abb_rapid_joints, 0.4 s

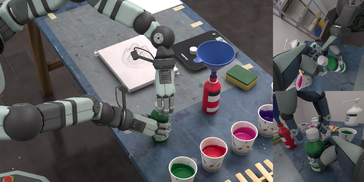R joints 102 -1 57 81 26 38 32, 631 134 74, 35 73 -58, 90 -43 0, 45, tips 12 8 105, 18 64 105, 3 66 105, -10 66 103. L joints 123 16 23 63 -12 -50 -65, 633 134 145, 1 0 -100, -33 95 0, 46, tips 14 -9 104, 18 -68 105, 3 -67 105, -10 -63 102. Torso joints 653. Camera 849 -787 1104, -22 69 -69, 96 27 -3
T_ROB_R: MoveAbsJ [102.2,-0.8,56.6,81.1,25.6,37.9,31.6], vmax, fine, tool0;
T_ROB_R: g_MoveTo 44.7;
T_ROB_R: Set_thumb [12.1,8.1,104.5];
T_ROB_R: Set_index [18.0,64.4,105.3];
T_ROB_R: Set_middle [3.4,66.4,104.9];
T_ROB_R: Set_ring [-10.5,65.7,102.6];
T_ROB_L: MoveAbsJ [122.6,15.9,22.8,63.2,-11.7,-49.8,-64.8], vmax, fine, tool0;
T_ROB_L: g_MoveTo 45.6;
T_ROB_L: Set_thumb [14.1,-9.4,104.3];
T_ROB_L: Set_index [18.0,-68.1,105.4];
T_ROB_L: Set_middle [3.0,-67.2,104.9];
T_ROB_L: Set_ring [-10.4,-62.6,102.4];
Set_torso [653.2];

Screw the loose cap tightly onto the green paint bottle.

T_ROB_R: MoveAbsJ [102.2,-0.8,56.4,81.1,25.3,38.0,31.5], vmax, fine, tool0;
T_ROB_R: g_MoveTo 29.8;
T_ROB_R: Set_thumb [12.7,49.0,91.6];
T_ROB_R: Set_index [16.7,41.8,99.3];
T_ROB_R: Set_middle [3.6,54.2,101.4];
T_ROB_R: Set_ring [-9.8,60.2,101.0];
T_ROB_L: MoveAbsJ [122.9,15.8,22.9,63.0,-11.7,-50.1,-64.6], vmax, fine, tool0;
T_ROB_L: g_MoveTo 44.4;
T_ROB_L: Set_thumb [12.6,-10.1,104.3];
T_ROB_L: Set_index [17.9,-67.6,105.2];
T_ROB_L: Set_middle [2.9,-68.4,104.8];
T_ROB_L: Set_ring [-10.4,-68.0,102.4];
